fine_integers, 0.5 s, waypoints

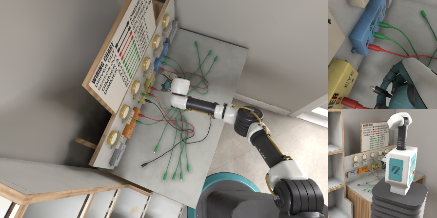R 403 -698 841, 55 12 -82, -35 -86 -36, 1, tips 17 34 107, 19 55 108, 7 45 63, -10 43 56, -22 42 51. Base. Camera 339 -236 1985, 5 -29 -96, -100 1 -6
40290,-69807,84051,-26979,6622,-7771,111,1730,3391,10673,1855,5541,10841,654,4464,6291,-1040,4272,5579,-2184,4175,5081,0,0,0

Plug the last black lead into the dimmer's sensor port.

42527,-70757,84141,-26979,6225,-8012,0,1800,3947,10424,1962,4921,10506,655,4468,6286,-1063,4304,5557,-2141,4171,5077,5,13,1
